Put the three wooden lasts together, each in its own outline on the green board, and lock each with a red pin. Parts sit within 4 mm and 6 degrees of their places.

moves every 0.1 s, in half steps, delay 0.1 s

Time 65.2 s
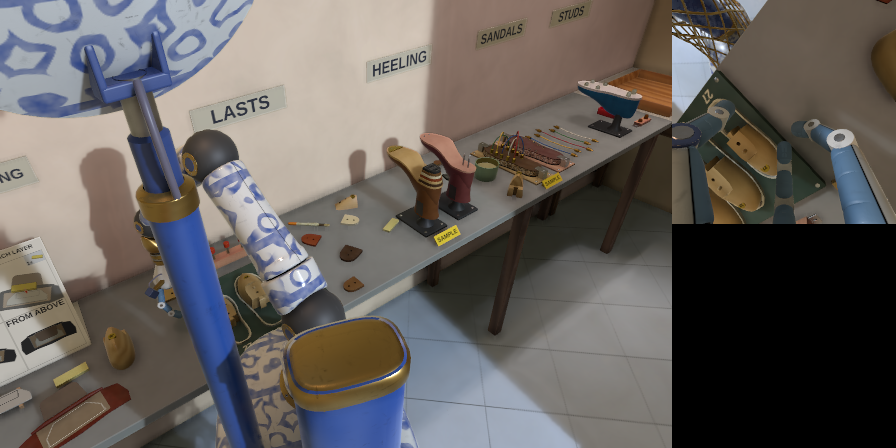C537 R398708443512598482419521555053t500432646i516509647m486509647e443593426

R475496480496434514500
R475496480496434514500
R475498480496434514500
R476498482496434514500
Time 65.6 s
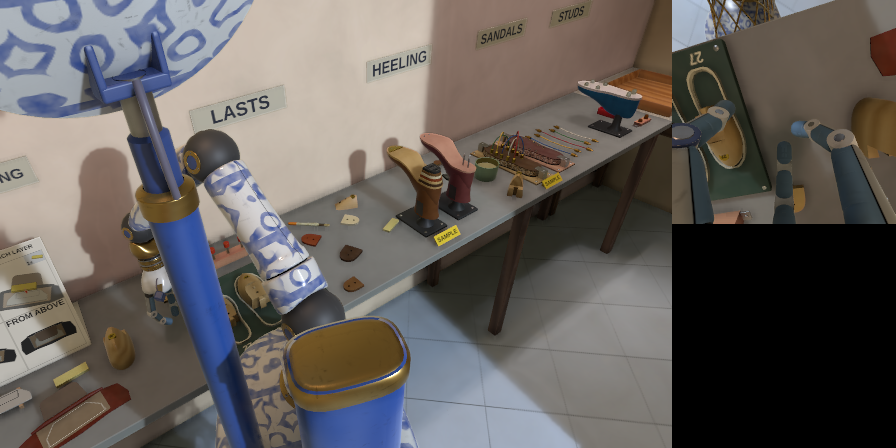C537 R392708439510598485401512508053t500432646i516509647m486509647e443593427

R476498482498434513500
R476498482498434513500
R475496480500434512500
R475496480500434512500
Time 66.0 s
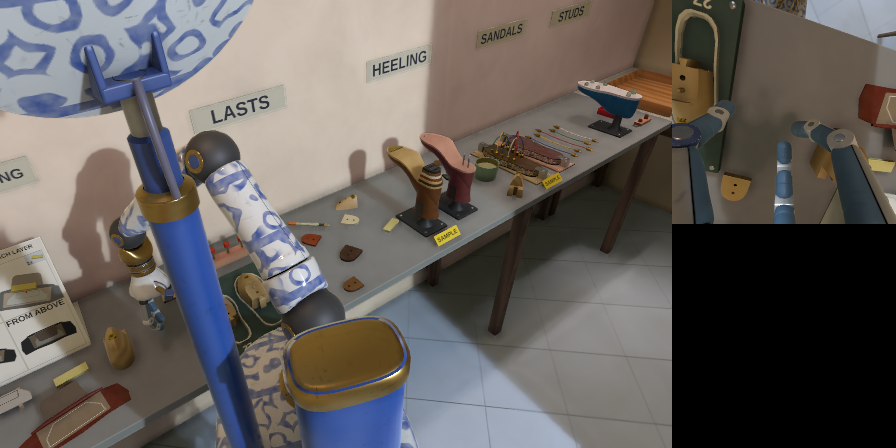C537 R386707435508599488409502458053t500432646i516509647m486509647e443594428

R474498478499432510500
R472498479499432510500
R472496479501434509500
R474496478501434509500
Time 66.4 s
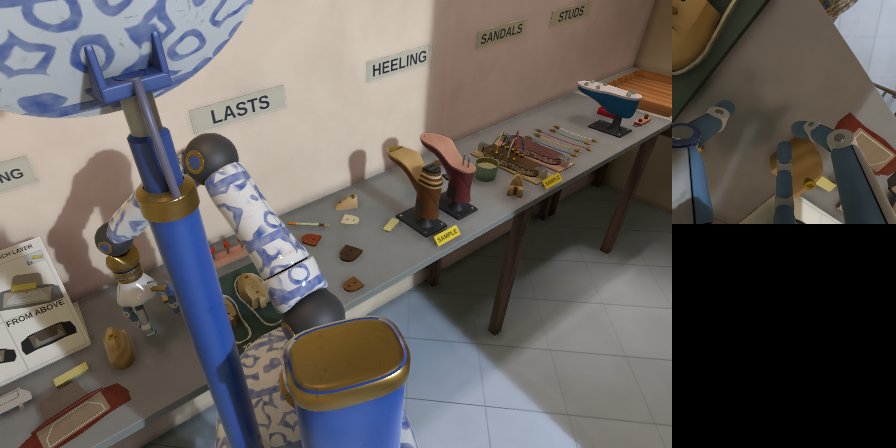C537 R380707431506599491442496419053t500432646i516509647m486509647e442596429

R471498478501432509500
R468496477502432508500
R467496475502434508500
R467496475501436506500
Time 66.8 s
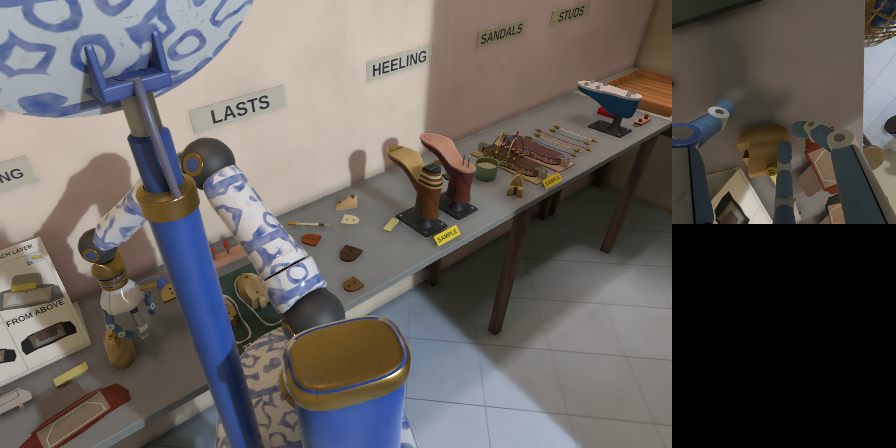C537 R373706426504600495490495401053t500432646i516509647m486509647e440599430

R470496476503442505500
R470498476503448505500
R471498478502454503500
R475498480501462502500
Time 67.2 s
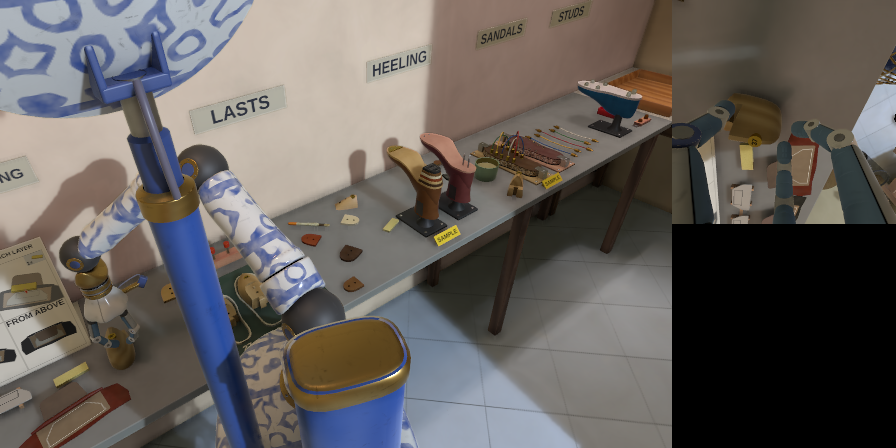C537 R366705421502600498532497405053t500432646i516509647m486509647e436602430

R479498484501472502500
R483496487501480502500
R492498493501490502500
hold
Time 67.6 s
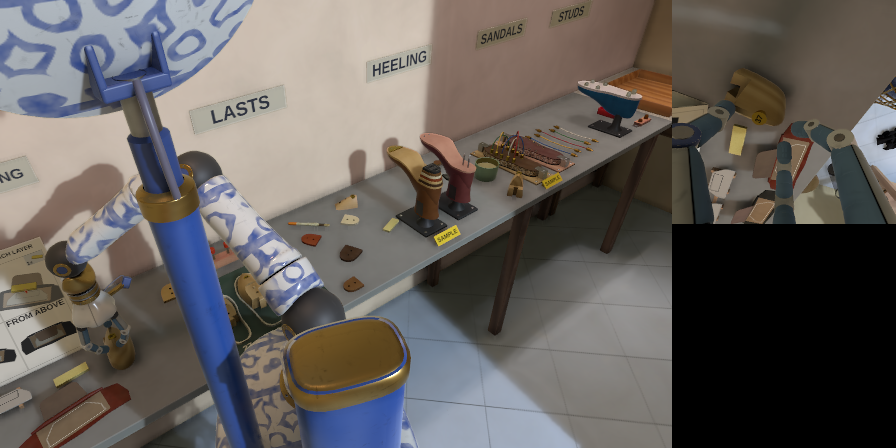C537 R362705418501600499550498414053t500432646i516509647m486509647e433605429

R500500500
hold
Rt500496501
Rt500500502
Rt500500502
Rt500498501
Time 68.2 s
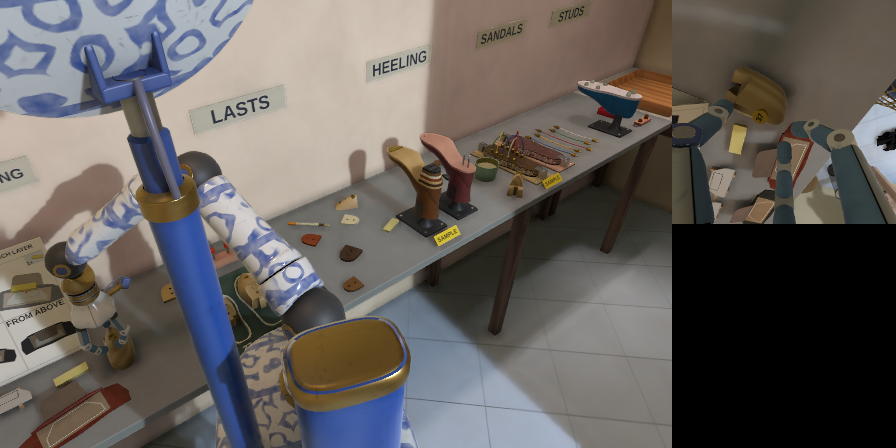C537 R362705418501600499550499414054t500429647i516509647m486509647e433605429

Rt500496501
Rt500496500
Rt500494499
Rt500492498
hold
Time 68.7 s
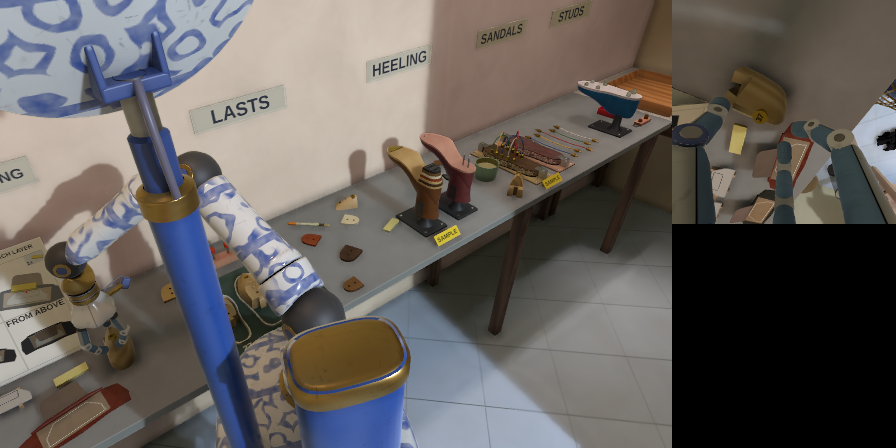C537 R362705418501600499550499414059t500422648i516509647m486509647e433605429

Rt500493498
hold
hold
Rt500499500
R502500499
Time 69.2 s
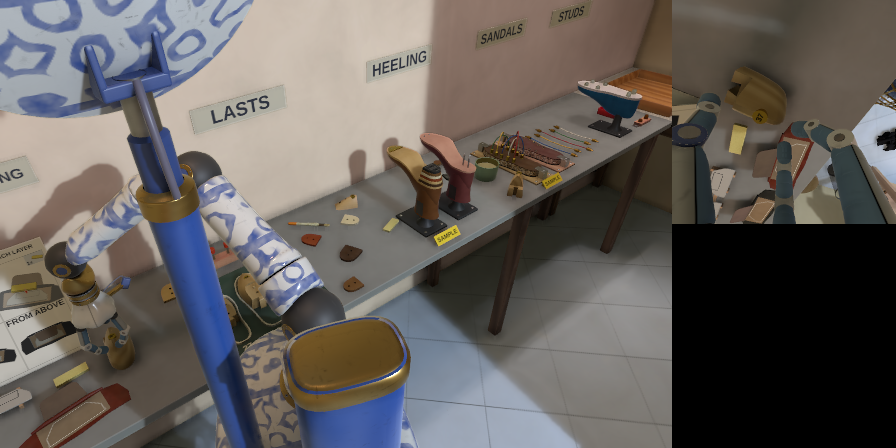C537 R362705418501600499550499414063t500416646i516509647m486509647e433605429

R506510499
R511520498500498500500
R508532498
R502538499500498500500
